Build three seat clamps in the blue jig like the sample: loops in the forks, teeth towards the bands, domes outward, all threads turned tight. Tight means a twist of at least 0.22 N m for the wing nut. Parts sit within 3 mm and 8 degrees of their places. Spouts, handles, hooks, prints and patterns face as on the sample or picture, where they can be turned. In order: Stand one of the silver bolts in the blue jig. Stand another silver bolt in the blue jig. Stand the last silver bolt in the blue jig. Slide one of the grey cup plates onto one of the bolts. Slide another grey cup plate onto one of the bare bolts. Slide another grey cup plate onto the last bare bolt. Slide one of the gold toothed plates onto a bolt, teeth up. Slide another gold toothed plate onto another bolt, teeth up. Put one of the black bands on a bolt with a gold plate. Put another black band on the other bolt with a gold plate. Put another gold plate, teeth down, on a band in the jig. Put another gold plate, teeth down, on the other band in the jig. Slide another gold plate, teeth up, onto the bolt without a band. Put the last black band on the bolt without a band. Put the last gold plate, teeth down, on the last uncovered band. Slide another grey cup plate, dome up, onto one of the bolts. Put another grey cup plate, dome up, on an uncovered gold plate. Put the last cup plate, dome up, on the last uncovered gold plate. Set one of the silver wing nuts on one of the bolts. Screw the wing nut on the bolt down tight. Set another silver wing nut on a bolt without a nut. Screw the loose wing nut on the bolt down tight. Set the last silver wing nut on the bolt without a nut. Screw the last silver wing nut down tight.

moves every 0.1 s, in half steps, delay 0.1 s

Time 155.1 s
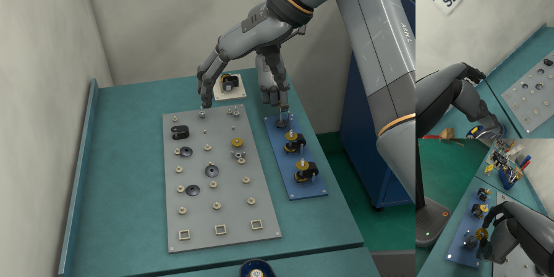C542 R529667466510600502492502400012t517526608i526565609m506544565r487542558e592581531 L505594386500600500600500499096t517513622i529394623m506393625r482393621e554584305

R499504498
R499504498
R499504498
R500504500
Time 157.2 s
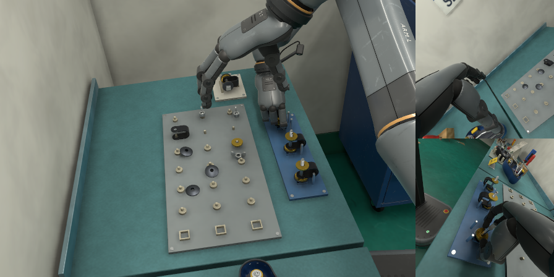C542 R529681466510600502492502400013t517525608i526564609m506545565r486543557e590590528 L505594386500600500600500499096t517513622i529394623m506393625r482393621e554584305

hold
hold
R500500500t500501499i500498499
Rt500501500i500499500
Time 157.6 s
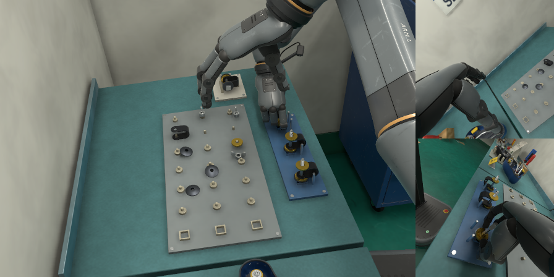C542 R529682466510600502492502400013t517525608i526564609m506545565r486543557e590590528 L505594386500600500600500499096t517513622i529394623m506393625r482393621e554584305

Rt500499500i500501500
Rt500498500i500502500
Rt500497500i500503500
Rt500494500i501507500m500499504r500499504
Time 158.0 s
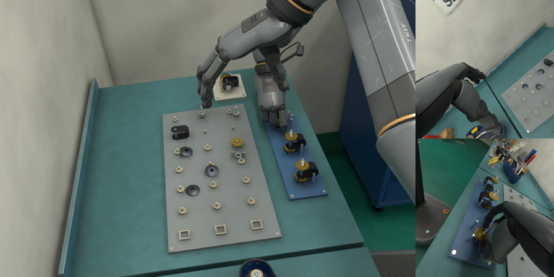C542 R529682466510600502492502400015t517524608i526566609m506545565r486543557e590590528 L505594386500600500600500499096t517513622i529394623m506393625r482393621e554584305

Rt500496500m500500506r500499505
Ri500505500m500500506r500499505
Rm500500505r500499505
Rr500499504
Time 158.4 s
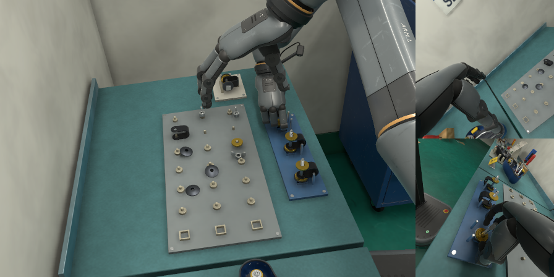C542 R529682466510600502492502400022t517520608i526573609m506544572r487541563e590590528 L505594386500600500600500499096t517513622i529394623m506393625r482393621e554584305

Rm500500502
hold
R500488500m500500501r500500501
R497470499
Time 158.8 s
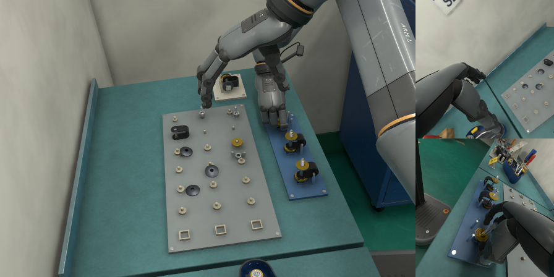C542 R529681466510600502492502400023t517519608i526573609m506544574r487540566e590590528 L505594386500600500600500499096t517513622i529394623m506393625r482393621e554584305

R477458498498500501500e488478503
R443458496498500504500
R411470494498500508500
R394486493499502513500
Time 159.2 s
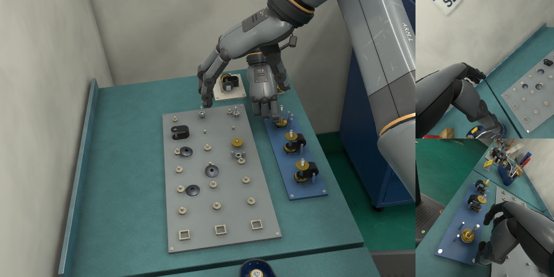C542 R518673465507600500492501400023t517519608i526573609m506544575r487540567e585589527 L506594386500600500600500498096t517513622i529394623m506393625r482393621e555584305

R390494494499502517500
R391498495498502520500
R391496495497502521500
R391496495496502524500e447520457
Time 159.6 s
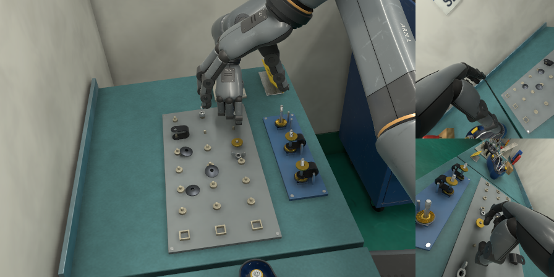C542 R494672464494600499491498400023t517519608i526573609m506544575r487540567e575595519 L505594386500600500600500499096t517513622i529394623m506393625r482393621e555584305

R389498496498502523500e447516453
R389500496497502521500e444516445
R390498494497502521500e441514436
R391498495497502518500e435504423
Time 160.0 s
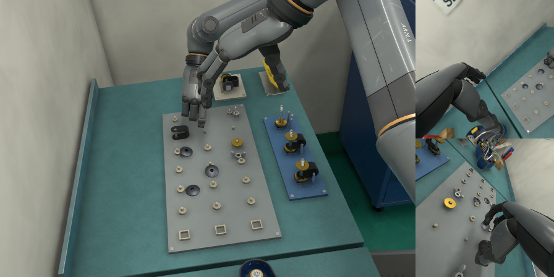C542 R470671463479598496490494401023t517519608i526573609m506544575r487540567e562599507 L505594386500600500600500499096t517513622i529394623m506393625r482393621e554584305

R408498496500502514500
R432498498499502510500
R460500499
R484500501
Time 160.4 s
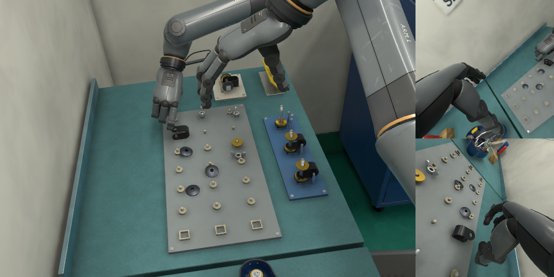C542 R455671462473596495490492401023t517519608i526573609m506544575r487540567e551597492 L505594386500600500600500499096t517513622i529394623m506393625r482393621e554584305

hold
R501500502501500502500
hold
hold
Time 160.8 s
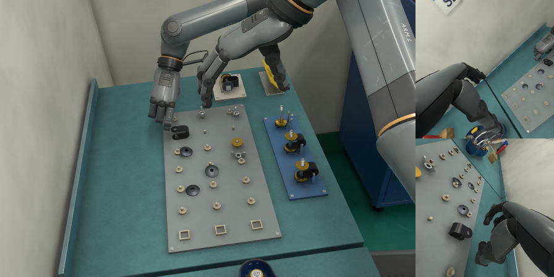C542 R454671462472596495490492401023t517519608i526573609m506544575r487540567e550597492 L506594386500600500600500499096t517513622i529394623m506393625r482393621e554584305

R514506500t500501500
R531514500t501503499i500497499m500500499r500500499
R542522502501500502500i500498500m500499500r500499500
R539526502t500501500i500499500m500499500r500500499
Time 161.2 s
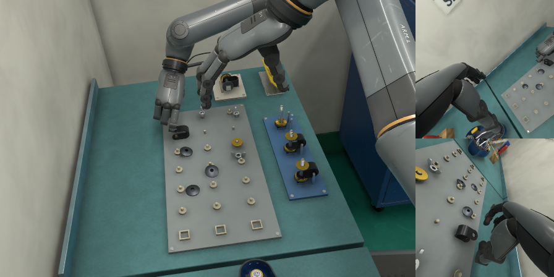C542 R459674462471596496490493401019t517522607i526571608m506544574r487540566e556600498 L505594386500600500600500499096t517513622i529394623m506393625r482393621e554584305

R524528501t500503500i500498500m500500498r500500498
R509524499t500499500i500500501m500501500r500501500
R500514496t500501500i500498500m500501500r500501500
R499506498i500499500m500500502r500500501
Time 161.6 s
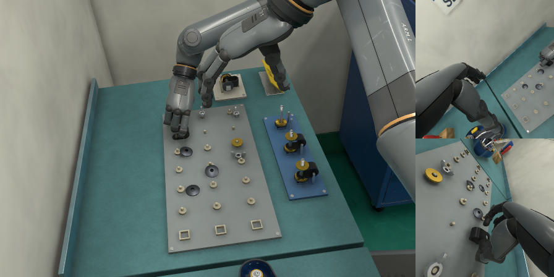C542 R463678462471596496490493401018t517523607i526571609m506544574r487541566e558602499 L505594386500600500600500499096t517513622i529394623m506393625r482393621e554584305

Ri500498499m500499500
Ri500500501m500500501
Ri500500501
hold
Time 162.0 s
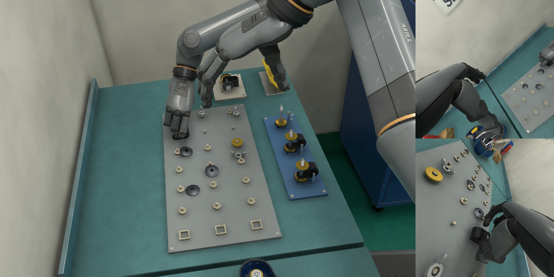C542 R463679462471596496490493401017t517523607i526570609m506544575r487540566e558603498 L506594386500600500600500499096t517513622i529394623m506393625r482393621e554584305

Rt500504500i500494499
Rt500505500
Ri500495500
Ri500495500
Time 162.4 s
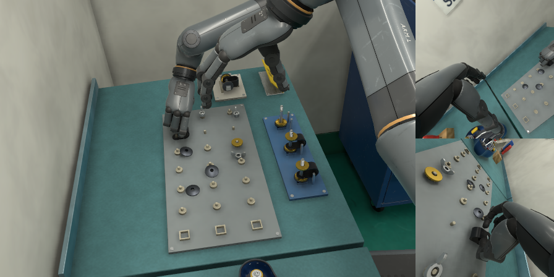C542 R462679462471596496490493401010t517528608i526564609m506544575r487540566e558603498 L505594386500600500600500499096t517513622i529394623m506393625r482393621e554584305

Ri500495500
Rt500502500i500497500
Rt500500499i500499499m500500499
Rt501502499i500497498m500500497r500500498
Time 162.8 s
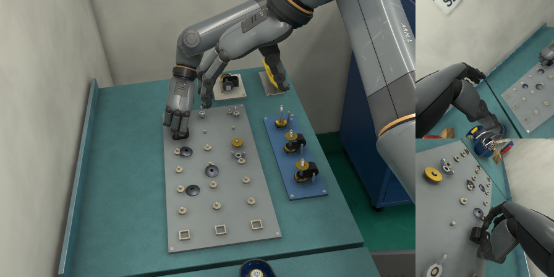C542 R462679462471596496490493401008t517528608i525561609m506544575r487540566e558602498 L505594386500600500600500499096t517513622i529394623m506393625r482393621e554584305

Rr500500497
Rt501504499i500496499m500500497r500500497
Rt500504499i499495498m500500497r500500497
Rt500505499i499494498m500500497r500500497
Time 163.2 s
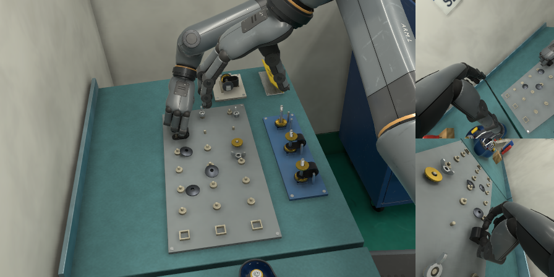C542 R462679462471596496490493401008t517528607i525561609m506544571r487540563e558602498 L506594386500600500600500499096t517513622i529394623m506393625r482393621e554584305

Rt501505498m500500497r500500497
R500492500t501507498i499493497m500500497
R500476500t501508497i499492496r500501499
R513464501i499491496
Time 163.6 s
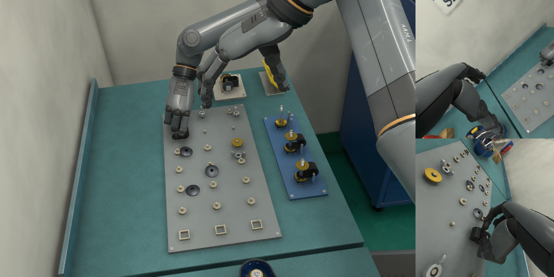C542 R462677462471596496490493401007t517528608i525560609m506544567r487541560e558602500 L505594386500600500600500499096t517513622i529394623m506393625r482393621e554584305

R542460502t501510496i499491495e538480561
R571462505503502501500i499490495
R595466504t501511495m500500499r500501499 L503498501
R607472501502500499500i499489494
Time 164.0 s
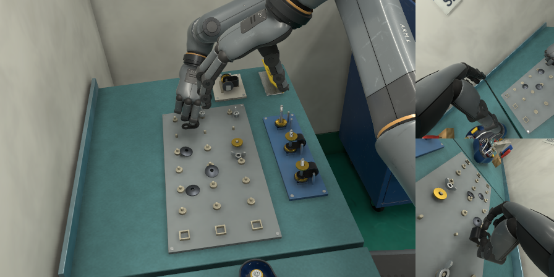C542 R476669463470595498489494401007t517528608i525560610m506544567r487542559e570597515 L505594386500600500600500498096t517513622i529394623m506393625r482393621e555584305

R610472499502498499500t502512495
R609472498i499488493
R609472498502498499500t502513494
R609472500t502514494i499487493m500500499e567436543
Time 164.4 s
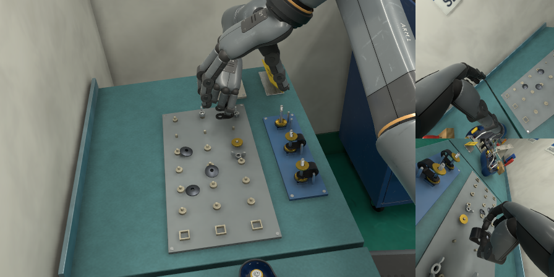C542 R499663463470596499489496401007t517528608i525560610m506544566r487542559e587588528 L505594386500600500600500498096t517513622i529394623m506393625r482393621e554584305

R604474501502498499500e560428536
R588478501t503515493i499486492r500500499
R566484499
R538490500500500500500t503517492i499485490m500501499r500500499
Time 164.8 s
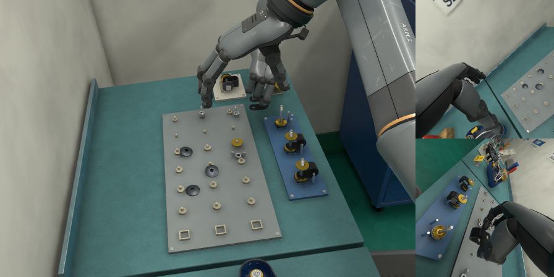C542 R518658464470596500490497401007t517528608i525560610m506544565r487542558e598574534 L506594386500600500600500499096t517513622i529394623m506393625r482393621e554584305

R516496499
hold
hold
hold
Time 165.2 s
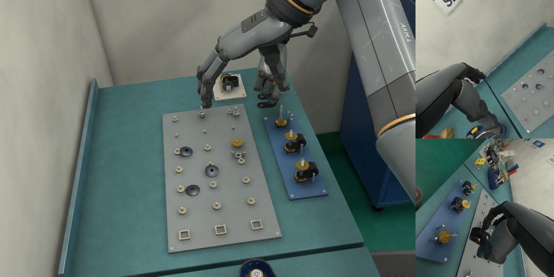C542 R520658464470596500490497401008t517528608i525560610m506545564r487542558e599572534 L505594386500600500600500499096t517513622i529394623m506393625r482393621e554584305

R517502504
R535502507502498499500
R549502510m500500499r500501499
R549502510503498501500
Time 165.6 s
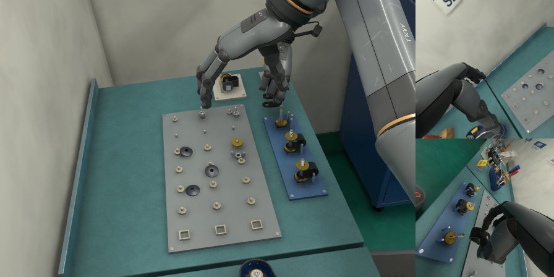C542 R526658465471596500491498400008t517528608i525560610m506545564r486543557e602567535 L505594386500600500600500499096t517513622i529394623m506393625r482393621e554584305

R543506508t502513494i499488493m500500499
R535510507502500499500t501509496i499492496r500500499
R518510503
R504506500
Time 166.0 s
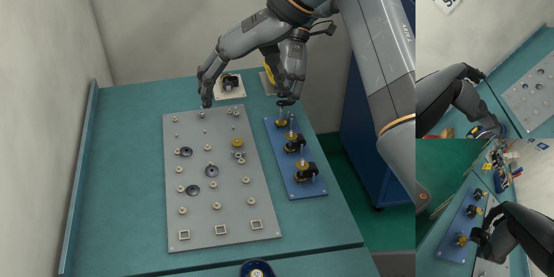C542 R533660466471596502491499400008t517528608i525560610m506545563r486543556e605563535 L506594386500600500600500499096t517513622i529394623m506393625r482393621e554584305

R499506498
hold
R500504500
R500504500
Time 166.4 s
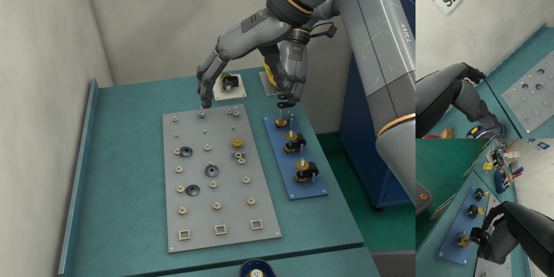C542 R533661466471596502491499400008t517528608i525560610m506545563r486543556e605564535 L505594386500600500600500499096t517513622i529394623m506393625r482393621e554584305

R500504500
R500504500
hold
hold
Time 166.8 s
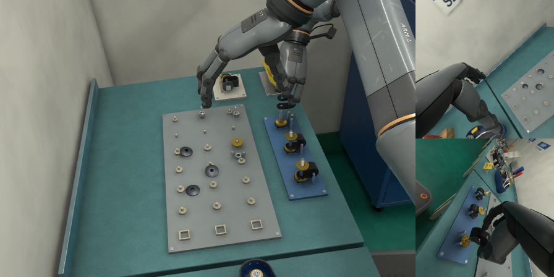C542 R533662466471596502491499400008t517528608i525560610m506545563r486543556e605565535 L505594386500600500600500499096t517513622i529394623m506393625r482393621e554584305

hold
R502518499
R502536499
R501528502
R500508500
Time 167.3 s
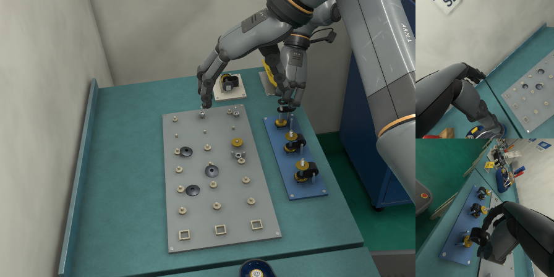C542 R534667466471596502491499400008t517528608i525560610m506545563r486543556e605570535 L505594386500600500600500499096t517513622i529394623m506393625r482393621e554584305

R500500500
hold
hold
R498502501500500496500
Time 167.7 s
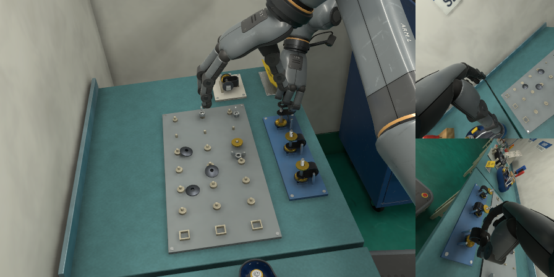C542 R534667466471596502491499400008t517528608i525560610m506545563r486543556e605570535 L505594386500600500600500499096t517513622i529394623m506393625r482393621e554584305

R497506502499500491500
R497506499
R499506498
R500504500
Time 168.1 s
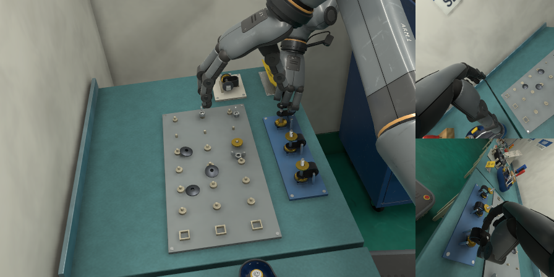C542 R533668466475597501491499400008t517528608i525560610m506545563r486543556e604572535 L505594386500600500600500499096t517513622i529394623m506393625r482393621e554584305

hold
hold
hold
R497506499501500502500
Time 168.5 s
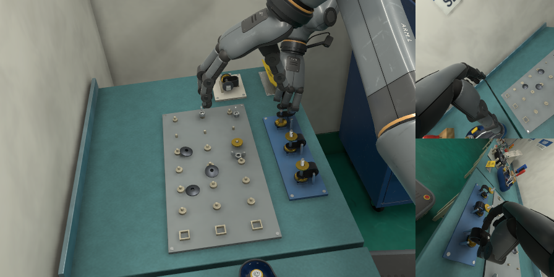C542 R533669466475597501491499400008t517528608i525560610m506545563r486543556e604572535 L505594386500600500600500499096t517513622i529394623m506393625r482393621e554584305

R496510498501500506500
R496512498
R496512498
R497512499
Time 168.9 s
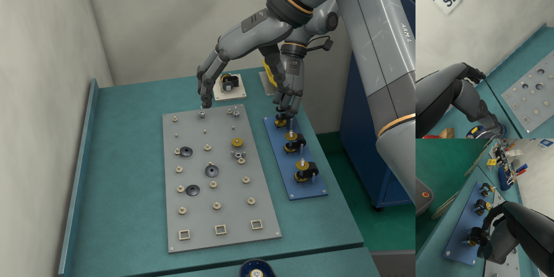C542 R532671466472596502491499400008t517528608i525560610m506545563r486543556e604574535 L506594386500600500600500499096t517513622i529394623m506393625r482393621e554584305

R498510501
R501506502
R504504500
R504502500
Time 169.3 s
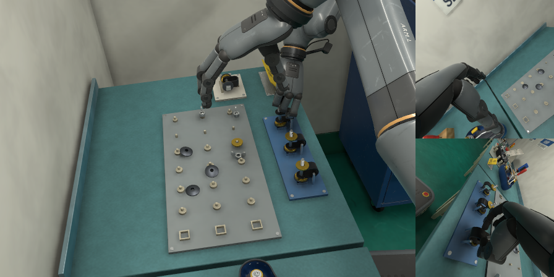C542 R532673466472596502491499400008t517528608i525560610m506545563r486543556e604576534 L505594386500600500600500499096t517513622i529394623m506393625r482393621e554584305

R506502501
R506502501
R504502500
hold
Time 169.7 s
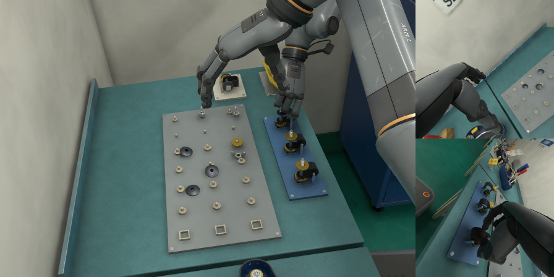C542 R533673466472596502491499400008t517528608i525560610m506545563r486543556e604576534 L505594386500600500600500499096t517513622i529394623m506393625r482393621e554584305

hold
R500500500
hold
Rt502506498i500494497
Rt501502499i500498499
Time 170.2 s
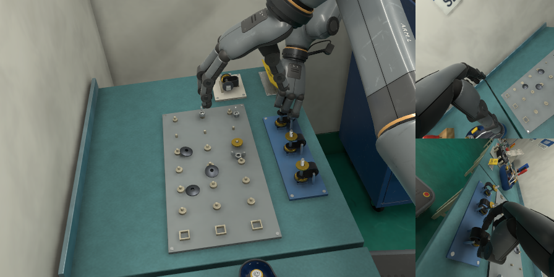C542 R533674466472596502491499400008t517528608i525560610m506545563r486543556e604576534 L505594386500600500600500499096t517513622i529394623m506393625r482393621e554584305

Rt500499500i500501500
Ri500502500
Rt499497500i500503500
Rt500494500i501508500m500499504r500498504
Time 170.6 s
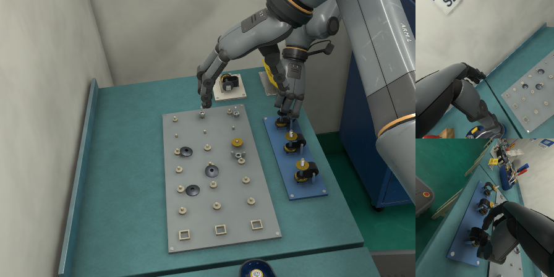C542 R533673466472596502491499400009t517528608i525561610m506545563r486543556e604576534 L505594386500600500600500499096t517513622i529394623m506393625r482393621e554584305

Rt500490500i501512499m500498507r500497506
Rt500494500i501509499m500498507r500498508
Rm500500506
Rt500501499m500501505r500500504
